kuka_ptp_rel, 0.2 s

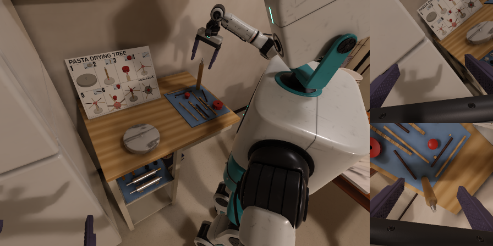R joints 62 69 -42 89 -103 102 -75, 484 -474 223, 16 1 -99, 99 -3 16, 103. L joints -22 47 64 107 113 -85 106, 383 460 317, 74 -58 -33, -67 -61 -43, 128. Torso joints 395. Base. Camera 143 439 716, 28 -64 -72, -88 -48 9

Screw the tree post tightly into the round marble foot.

R: PTP_REL {A1 1.38, A2 0.90, A3 -0.59, A4 -0.33, A5 -3.41, A6 0.89, A7 -1.91}
R: GRIP(100.0)
